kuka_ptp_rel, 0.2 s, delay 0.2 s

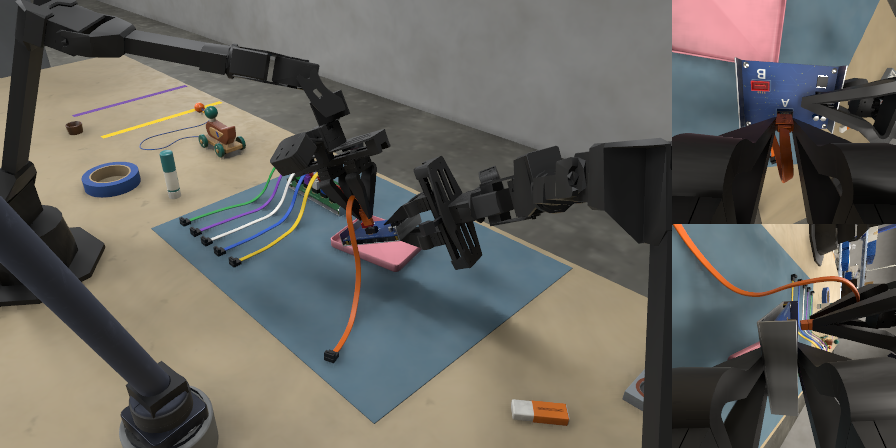R joints 38 28 94 75 51 -14, 391 -22 905, -12 86 -50, 1 50 86, 16. L joints 50 24 78 19 57 -128, 364 18 928, 1 -45 -89, 16 -88 44, 14. Camera -178 -422 1350, 63 57 -53, 66 -75 -3

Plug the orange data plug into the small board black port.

R: GRIP(6.2)
L: PTP_REL {A1 0.00, A2 0.00, A3 0.00, A4 0.58, A5 -0.48, A6 -0.49}
L: GRIP(3.9)
